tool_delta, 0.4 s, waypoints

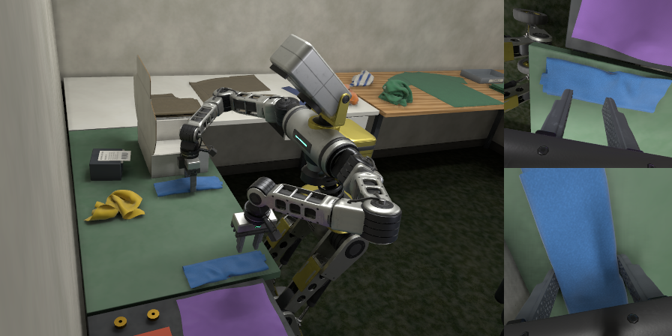R -135 875 1356, 5 100 2, 38 0 -93, 72. L 77 781 916, -7 98 16, -93 0 -38, 39. Base. Camera 895, 6 50 86, 99 -11 0

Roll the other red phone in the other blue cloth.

R500498503500500500494 L499500499500500500500 B500500500
